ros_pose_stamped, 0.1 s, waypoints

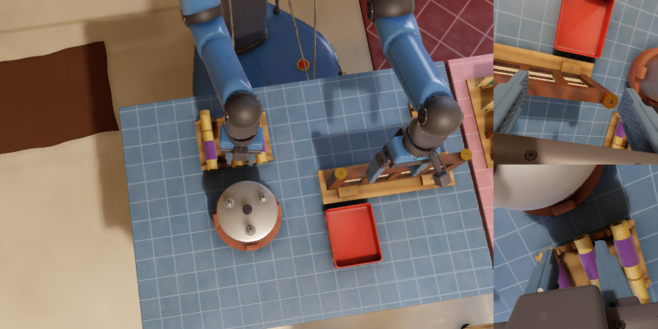R 421 -295 138, 17 -13 -98, -51 -86 3, 41. L 632 -31 266, 16 -28 -95, -29 -93 22, 94. Camera 697 -427 1485, -18 10 -98, 47 88 0
right_pose: {position: {x: 0.4215, y: -0.2949, z: 0.1376}, orientation: {x: 0.958, y: -0.263, z: 0.102, w: 0.042}}
right_gripper: {position: 0.0408}
left_pose: {position: {x: 0.6317, y: -0.0314, z: 0.2664}, orientation: {x: 0.978, y: -0.135, z: 0.098, w: 0.128}}
left_gripper: {position: 0.0940}

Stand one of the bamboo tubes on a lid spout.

right_pose: {position: {x: 0.3771, y: -0.2824, z: 0.0926}, orientation: {x: 0.980, y: -0.187, z: 0.061, w: 0.014}}
right_gripper: {position: 0.0415}
left_pose: {position: {x: 0.6315, y: -0.0311, z: 0.2673}, orientation: {x: 0.978, y: -0.135, z: 0.099, w: 0.128}}
